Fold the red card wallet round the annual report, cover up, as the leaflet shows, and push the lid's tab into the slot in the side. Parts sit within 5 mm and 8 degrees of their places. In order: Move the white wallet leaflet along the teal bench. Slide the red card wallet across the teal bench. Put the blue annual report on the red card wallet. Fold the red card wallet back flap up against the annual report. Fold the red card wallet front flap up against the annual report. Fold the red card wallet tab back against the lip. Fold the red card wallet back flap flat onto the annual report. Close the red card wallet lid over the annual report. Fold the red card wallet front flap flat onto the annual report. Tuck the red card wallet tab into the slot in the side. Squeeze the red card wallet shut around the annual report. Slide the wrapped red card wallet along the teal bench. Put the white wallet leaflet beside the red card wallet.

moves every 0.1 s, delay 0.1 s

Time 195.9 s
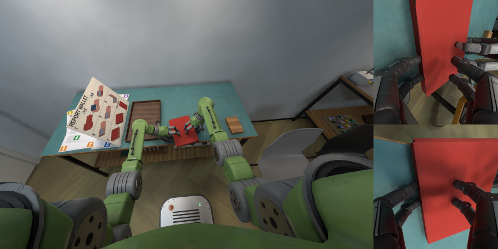C555 R508688368470595491409469472059t518463646i518537646m482538647r482463646e540617298 L479684356567571521569430518049t518533647i518468647m482469646r482533647e446622269 E495555

R505494502500500499500 L493496492499498499500
R505492502t500501500i500499500r500499501 L493496492498498499500i500502499
R504490501501500497500t500498501 Li500494500
R503490500502499496500t500497501 L499499497i500492500
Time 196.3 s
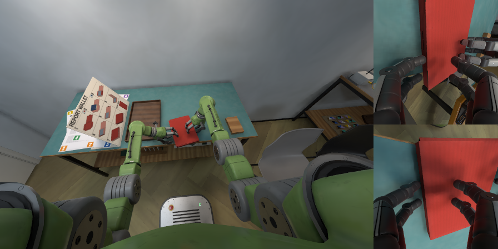C555 R511686369472595491409470472056t518466646i518538647m482537647r482465647e540616299 L476683353567571522567429522042t518533647i518475646m482468646r482533647e446621265 E495555

R502493500501499497500r500499500
hold
L500500500
hold
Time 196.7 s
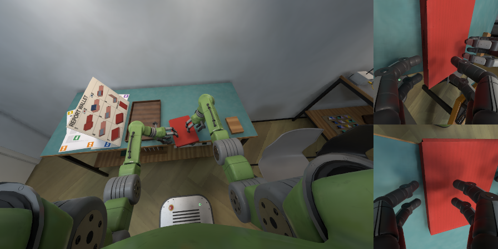C555 R511684370475597492408474471058t518464647i518537647m482537647r482463647e540615299 L476683353567571522567429522049t518533647i518468646m482468646r482533647e446621265 E495555

R500500499500500501500
R501503499499500505500 L502499500
R501507499497499510500 L503498501
R501508499496499511500 L504498502
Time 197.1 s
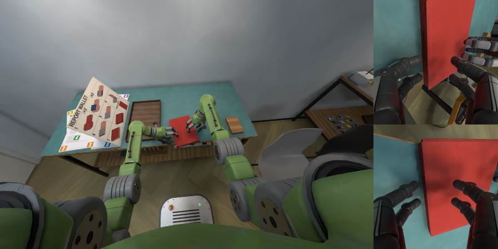C555 R511685370470595490410469471058t518464647i518537647m482537647r482463647e540616299 L477683354567571522567429522049t518533647i518468646m482468646r482533647e446621265 E495555

R500507499497500510500 L504498502
R498505499498500507500 L504499502
R497503498499500504500 L504498502
R497501497 L505498501
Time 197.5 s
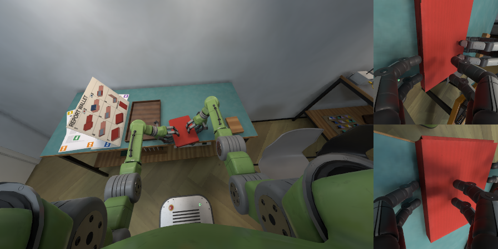C555 R510688370459590486415456472058t518464647i518537647m482537647r482463647e543616302 L478683355567571522567429522049t518533647i518468646m482468646r482533647e446621266 E495555

R497501496t500499500 L506499501
R497501497 L507500502
R497501497t500499500 L507499502
R496501497 L508499502i500501501
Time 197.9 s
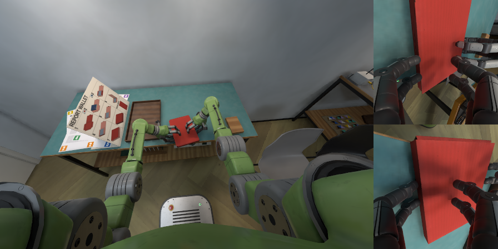C555 R509688370458590486415456472059t518463647i518537647m482537647r482462647e543616303 L481682356567571522567430522051t518533647i518466646m482466646r482533647e447621268 E495555

L509500502
R497502497 L508501501
Rr500505500 Li500505501m500505501
Rt500505500r500507500 Li500507501m500506501
